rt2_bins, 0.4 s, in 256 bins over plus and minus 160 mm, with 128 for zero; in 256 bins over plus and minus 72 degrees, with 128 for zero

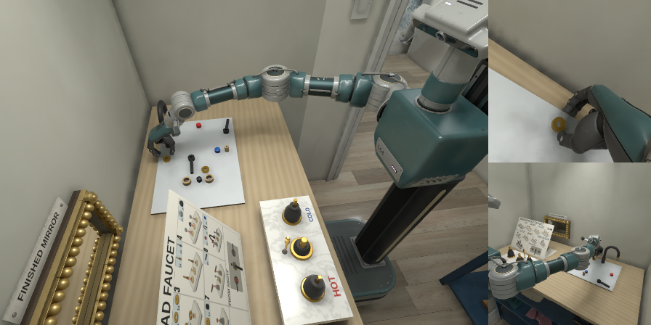R 798 -250 45, 1 1 -100, 100 -5 1, 35, tips 15 22 125, 23 72 125, 7 72 126, -10 40 66, -21 39 59. Base. Camera 566 456 717, -7 -67 -74, -99 12 -2

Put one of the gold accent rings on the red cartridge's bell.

0 128 129 111 128 128 128 165 128 128 128 128 128 128 128 128 128 128 128 128 128 128 128 128 128 128
